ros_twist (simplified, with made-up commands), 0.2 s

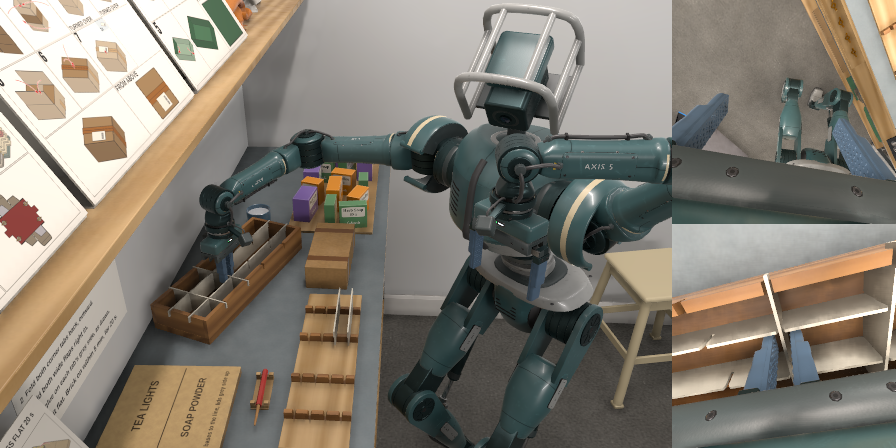R 522 -432 67, 0 -1 -100, 88 47 0, 15. L 340 241 343, 0 0 -100, 0 -100 0, 110. Base. Camera 1071 782 943, -51 -70 -49, -80 60 -3

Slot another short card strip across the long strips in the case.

right_twist: {linear: {x: -0.004, y: 0.019, z: 0.148}, angular: {x: 0.00, y: 0.01, z: -0.04}}
right_gripper: {position: 0.015}
left_twist: {linear: {x: 0.000, y: 0.000, z: 0.000}, angular: {x: 0.00, y: 0.00, z: 0.00}}
left_gripper: {position: 0.110}
cmd_vel: {linear: {x: 0.000, y: 0.000}, angular: {z: 0.00}}
